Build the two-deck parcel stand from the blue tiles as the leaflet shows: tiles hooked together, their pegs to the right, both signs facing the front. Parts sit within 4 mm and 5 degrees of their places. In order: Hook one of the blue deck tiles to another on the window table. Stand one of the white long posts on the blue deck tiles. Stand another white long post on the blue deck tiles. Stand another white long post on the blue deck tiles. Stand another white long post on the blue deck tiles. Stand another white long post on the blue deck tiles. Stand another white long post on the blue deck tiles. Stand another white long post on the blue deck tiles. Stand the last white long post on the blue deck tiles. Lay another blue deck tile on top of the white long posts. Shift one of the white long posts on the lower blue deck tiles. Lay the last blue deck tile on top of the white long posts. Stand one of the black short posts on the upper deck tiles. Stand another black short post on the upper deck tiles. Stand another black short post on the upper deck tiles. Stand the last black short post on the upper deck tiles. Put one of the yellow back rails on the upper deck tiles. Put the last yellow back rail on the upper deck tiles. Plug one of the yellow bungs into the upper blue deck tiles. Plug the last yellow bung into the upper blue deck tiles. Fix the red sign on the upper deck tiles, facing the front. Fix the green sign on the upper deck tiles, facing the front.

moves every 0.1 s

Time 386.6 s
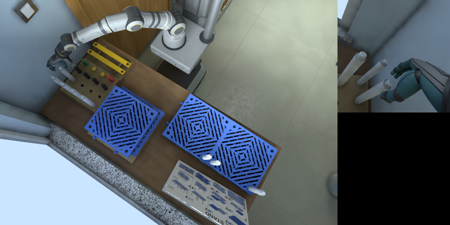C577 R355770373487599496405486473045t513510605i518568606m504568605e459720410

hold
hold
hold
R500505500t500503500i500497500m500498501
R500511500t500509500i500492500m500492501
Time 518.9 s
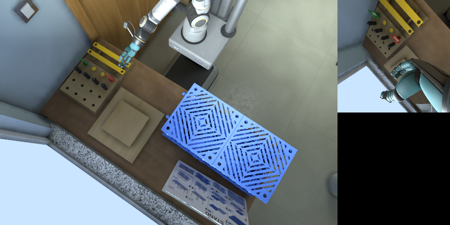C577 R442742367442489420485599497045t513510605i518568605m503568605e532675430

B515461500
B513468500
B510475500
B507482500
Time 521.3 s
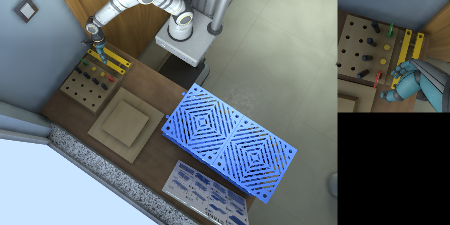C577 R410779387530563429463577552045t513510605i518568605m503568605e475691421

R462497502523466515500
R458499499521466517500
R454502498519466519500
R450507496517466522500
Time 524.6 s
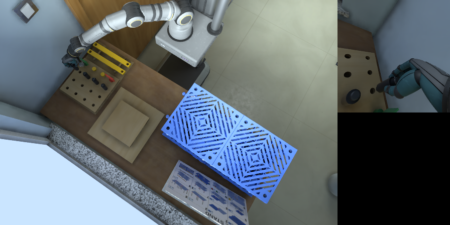C577 R363786385500600500401500490017t513524604i518554605m503554605e460716413

R524442483500494500500t501514496
R536453474500491499500
R545464468500488499500t501515496
R551474463501487499500t502516495i499489496
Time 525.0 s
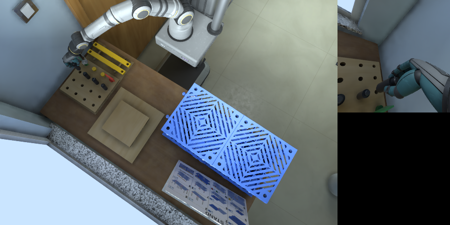C577 R375770376500600500402500479018t513523604i518554605m503554605e469702413

R554478462500486500500t502517494
R554480461500486500500
R554480461500486499500t502518494i499488496m501494498
R554480461501486499500t502520493i499486495
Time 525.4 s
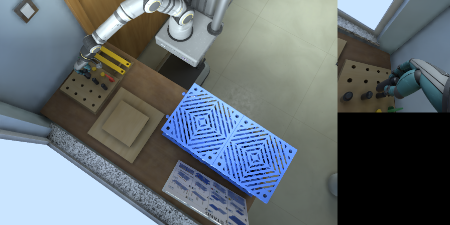C577 R394763363499600500407499463017t513523604i517554605m503554605e480691413

R554480461501485499500t502521493m501493497
R554480462500485499500
R553480461500486499500
R553480461500486500500
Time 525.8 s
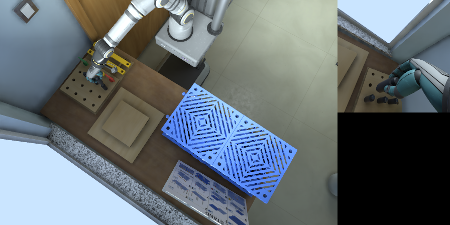C577 R413756350500600500415500448017t513524604i517554605m503554605e490685414

R553480461500486500500
R554480462500486499500
R553479462500486499500
R553480462500486499500t502520494
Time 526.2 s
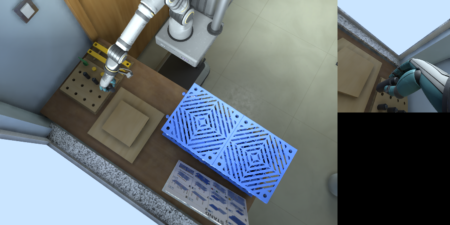C577 R432750337500600500425500434017t513523604i517554605m503554605e497682415

R553480461500486500500
R554480461500486500500
R553481461500486500500t502519494i500487496m500494498
R554482461500486499500t501518494i500488496
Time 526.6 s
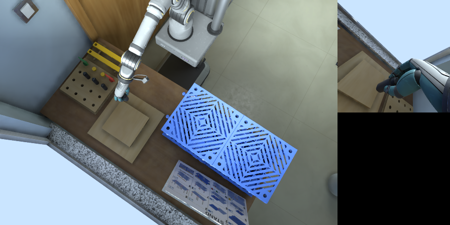C577 R451743324499600500437500422017t513523604i518554605m503554605e501681414

R553484462500486499500t501517494
R554487461500485499500t501516495i499489497m501495498
R555490460499485500500
R555493460499485500500
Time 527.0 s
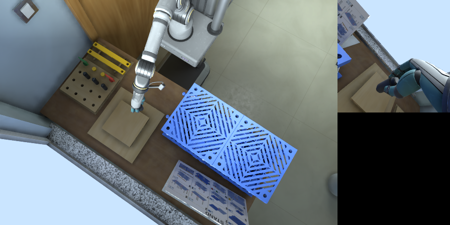C577 R470738310500600500452500412018t512523604i517554606m503554605e503682409

R556496460499486500500
R555498461500486500500t502515495i500489496
R554500461500486500500
R548504465500487499500
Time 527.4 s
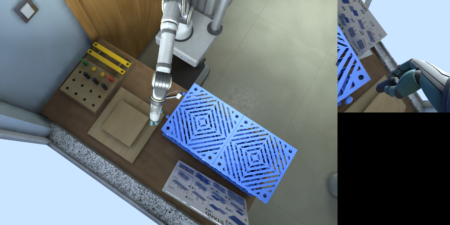C577 R487738298499600501465500406018t512523604i518553605m504554605e505686401

R539509471499489499500t502517495e500516478
R525517481499493499500t502519494i499488496m500494498
R513522491499496500500t502520494
R505517497m500493497
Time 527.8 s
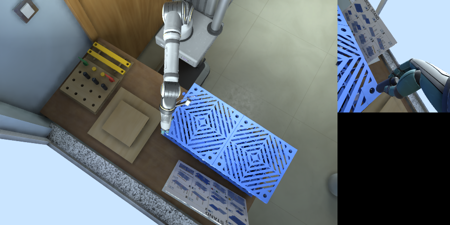C577 R499744290500600500475500403017t512524604i518553605m503554605e505691395

R501509500
Rt503518494
hold
Rt502517495i499489496m500494498
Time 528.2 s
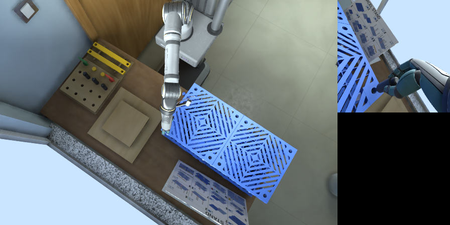C577 R499745290500600500475500403017t513523604i518553605m503554605e506691394

hold
hold
Rt502516495m501495498
R498500501
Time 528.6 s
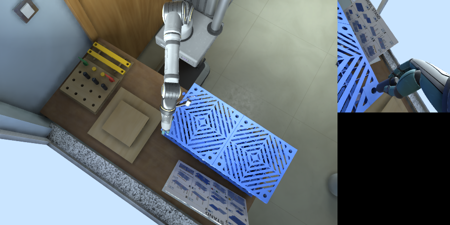C577 R499745290500600500475500403017t513523604i518553605m503554605e506691395

hold
hold
hold
R501504502
R502509503
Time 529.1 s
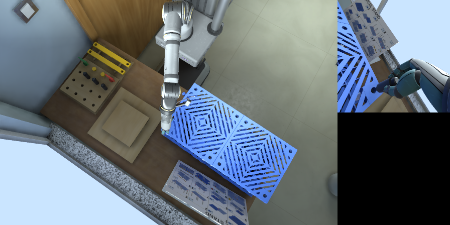C577 R499746290500600500475500403017t513523604i518553605m504554605e506691395

R502514503
R501516502
R500512501
hold
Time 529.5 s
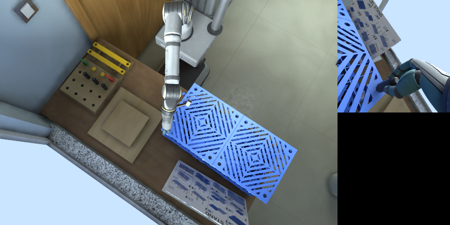C577 R499751291500600500475500403017t513523604i518553605m504554605e506691395

hold
hold
R499502501t502513496i499492497m500496498
R499505501t501504499i500497499m500499499
R500506501t500499500i500501500m500501500
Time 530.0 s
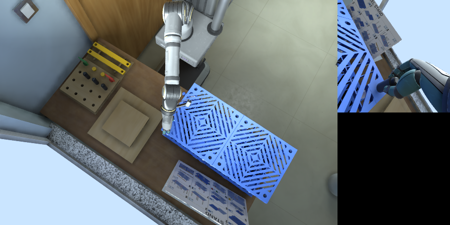C577 R499752291500600500475500403018t513523604i518554605m503554605e506691395

R500504501t500499500i500501500m500501500
Rt500498500i500502500m500502500
R499499501t500498500i500502500m500503500
R499492501t500495500i500506500m500506500
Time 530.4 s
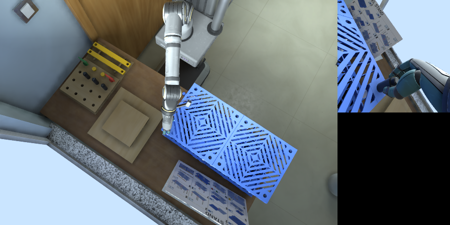C577 R500753291500600500475500403023t513520604i519556605m503556605e506691394

R499482501t500490500i500511500m500511500
R499472501i499511500m500510500
R499466500
R499468500
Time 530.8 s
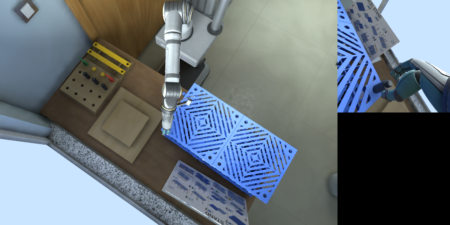C577 R500745291500600500475500403042t513512604i518567605m503567605e506690396

R499474500
R499484501
hold
hold
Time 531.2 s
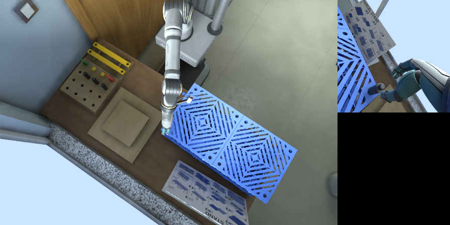C577 R500738291500600500475500403044t513511604i518568605m503568605e506689396

hold
B500501500
B502508500
B504522500
B507538500
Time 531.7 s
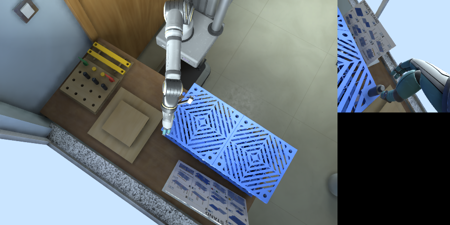C577 R501738290500600499475500403044t513511604i518568605m503568605e509689393

B509551500
B511557500
B511558500
B510552500
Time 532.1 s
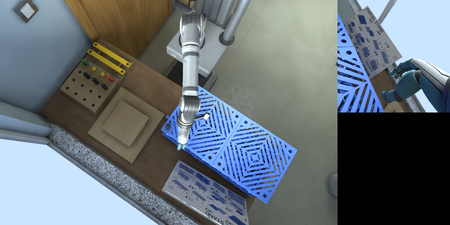C577 R518738273500600500475500403044t513511604i518568605m503568605e524689378

B508542500
B505527500
hold
hold
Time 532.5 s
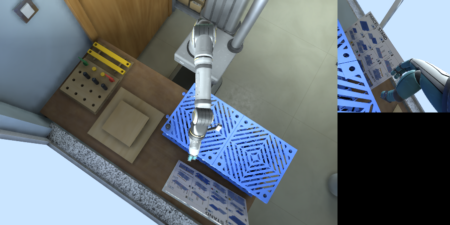C577 R527739264500600500475500403044t513511604i518568605m503568605e533689369

hold
hold
hold
hold
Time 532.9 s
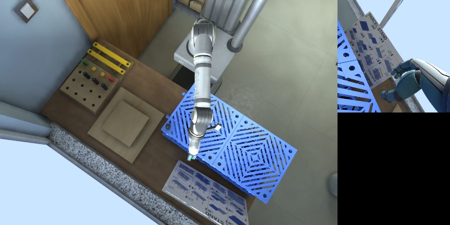C577 R527738265500600500475500403044t513511604i518568605m503568605e533689369

hold
R487499510500502500500
R474499520499505500500
R458499532499508500500
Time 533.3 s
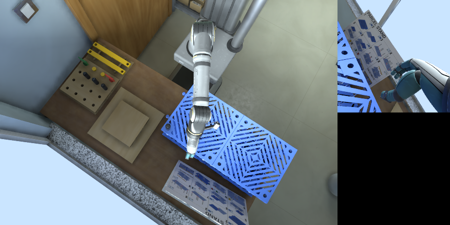C577 R523738267500600500473500404044t513511604i518568605m503568605e532688372

R449499539499509500500
R445500543499510501500
R443500544499511501500
R443500545499511501500
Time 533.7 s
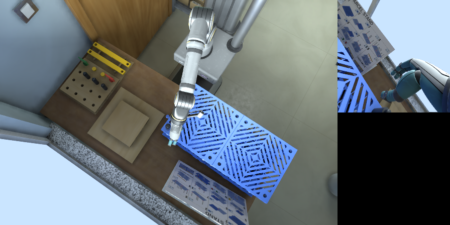C577 R505738281499600498462497407044t513511604i518568605m503568605e531682383

R443499544499511500500
R443499544499511500500
R443499544499511501500
R443500544499511501500
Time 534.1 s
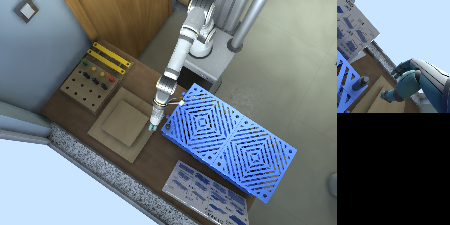C577 R485738296498600496450496413044t513511604i518568605m503568605e530679391

R443500543499512501500
R443500544499512501500
R444499543499513501500
R444500544499513501500
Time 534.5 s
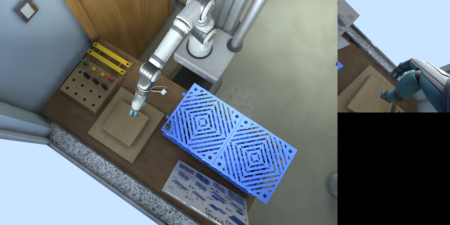C577 R466738310496600495439494421044t513511604i518568605m503568605e529678395

R444500543500513501500
R443500544500512501500
R443500544499512501500
R443500544499513502500
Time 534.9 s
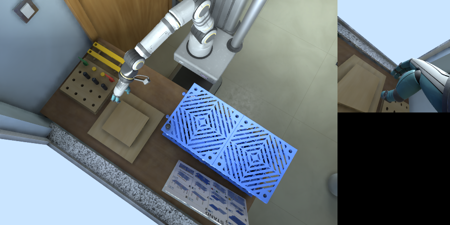C577 R446738325495600495428493431044t513511604i518568605m503568605e525679396

R443502543499513502500
R445506542499513502500
R445512542499512501500
R448521540499511501500
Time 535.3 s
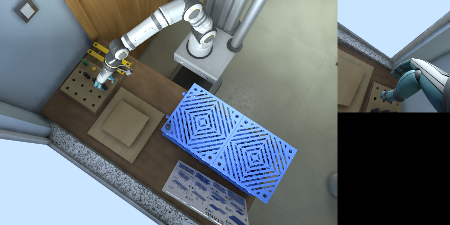C577 R426740340492600494418491443044t513511604i518568605m503568605e517682396

R450530539500510502500
R454539536500509502500
R457544534500508502500
R458547532499508501500
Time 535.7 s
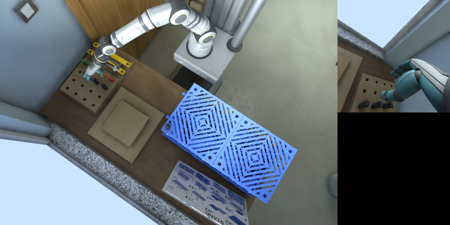C577 R410752352490599495413489453044t513511604i518568605m503568605e506688396

R459548532499508501500
R459548531499508501500
R459548532500508502500
R459548532500508502500
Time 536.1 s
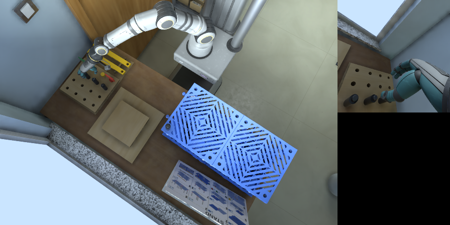C577 R395769363489599495409488461044t513511604i518568605m503568605e494698397

R459548531500508502500
R460548530499508502500
R462548528499508502500
R473545521
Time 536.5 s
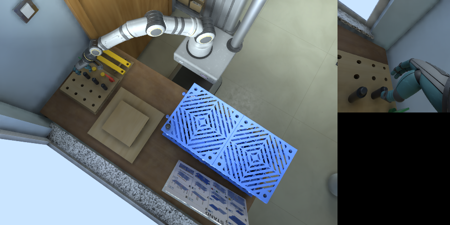C577 R381785374488599496405487470044t513511604i518568605m503568605e483715399

R484539512500503501500
R494525504
R498512500
hold
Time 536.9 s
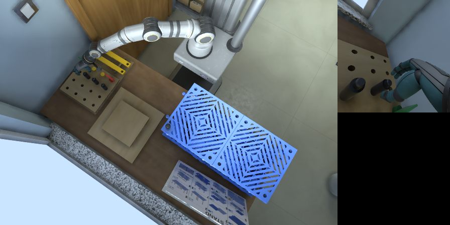C577 R377796377487599496405486473044t513511604i518568605m503568605e480726400

hold
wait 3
R501500499
hold
hold
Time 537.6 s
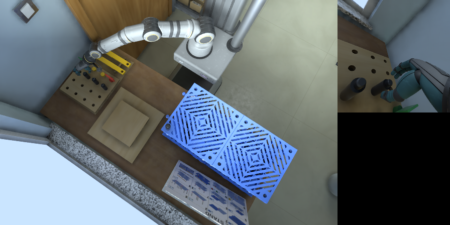C577 R377796377487599496405486473044t513511604i518568605m503568605e480725400

hold
R500505499t500504500i500497500m500498500
R500510499t500509500i500492500m500492500
R500515498t500513500i500488500m500488500
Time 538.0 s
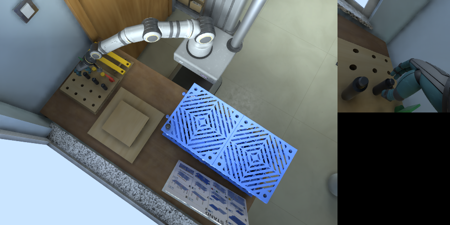C577 R377798377487599496405486473035t513515605i518563605m503563605e480726400

R500514499t500512500i500488500m500488500
R500510499t500503500i500498500m500499500
Rt501515495i500490497m500496498
Rt503527488i499482493m500492496
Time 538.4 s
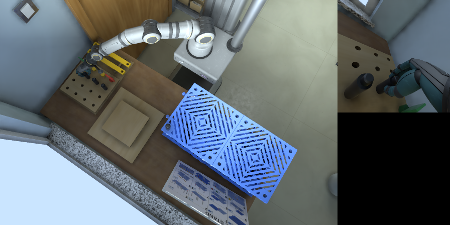C577 R377801376487599496405486473019t513525604i518556605m503557604e479729400

Rt503530486i499479492m500489496
Rt502521492i499484495m501492498
Ri500483494m501491497
hold
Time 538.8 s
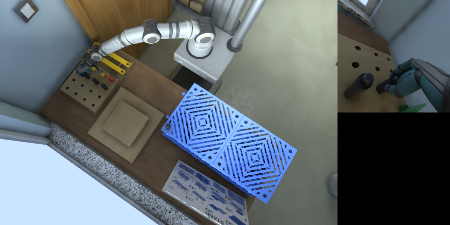C577 R377801376487599496405486473017t513526604i518555605m503556605e479729400

R500497500i500484494m501492497
R500487500t501519493i499486495
R500472499t501518494i498487496m500493498
R501454499t501517494m500493498
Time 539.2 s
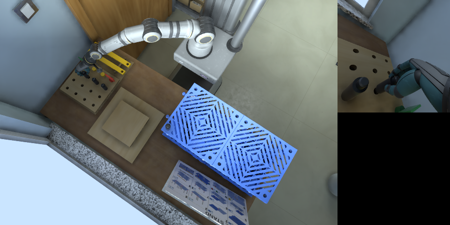C577 R377796376487599496405486473017t513525604i518555605m503556605e480727400

R504443497i499488496
R513438493500498500500t501517494m501494498
R524441486500496500500t501516494i500489496
R537451478500493500500
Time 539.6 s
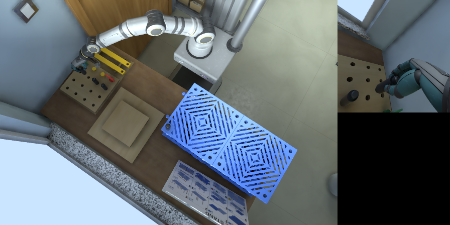C577 R382776373486599495406485470017t513525604i518555605m504556605e485712399

R547462472501491499500t501518494i499488496
R554472469501490499500t502523491i499485495m500492497
R556476467500490499500t503527488i499482493m500491496
R557478467500490499500
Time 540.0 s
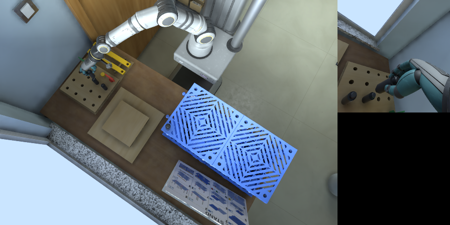C577 R400765363487599494410485460016t513526604i519554605m503556604e497695399

R557477466500490499500t503528488i498481493m500489496
R557478466501489499500
R557478466501489499500t503527489i498482493
R557478466500489499500t503525490i499483494m501491497
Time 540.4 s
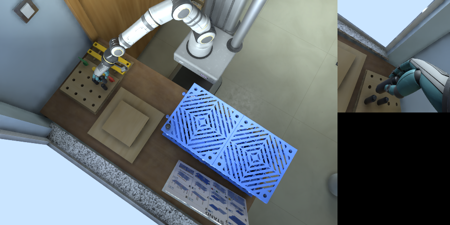C577 R420758352488599493415486449016t513525604i518554605m502555605e510685400

R557477466500489499500t502523491i500484494
R557477466500489499500t502521492i499486495m501492497
R556478466501490499500t501520493
R556478466500490499500t501519494i499487496m501493498
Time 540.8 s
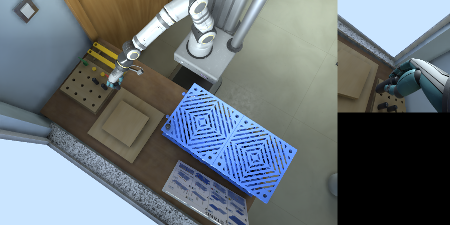C577 R440750341489599492422486439017t513525604i517554605m503555605e524679401

R556478466500490499500t501518494i499488496
R556478467500489499500
R556479466501489499500t501518494i499489496
R556481466501489499500t501517494
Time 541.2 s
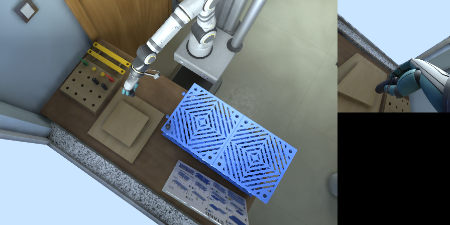C577 R459742329490599491430487429017t513524604i517554605m503555605e535676403

R557483466500490499500t501514495i500491497m500495498
R558487466500490499500t501516495i500490497m500494498
R558490466500489499500t501519493i499488496m500493497
R558494465500489499500t502522492i499487495
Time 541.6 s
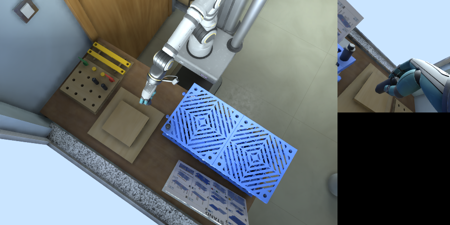C577 R480738318492599490440487421017t513524604i518554605m503555605e542675405

R558497465500489499500m501492497
R559499465500489500500t502523492i499486495
R559499464500489500500t502523491
R558499463500489500500
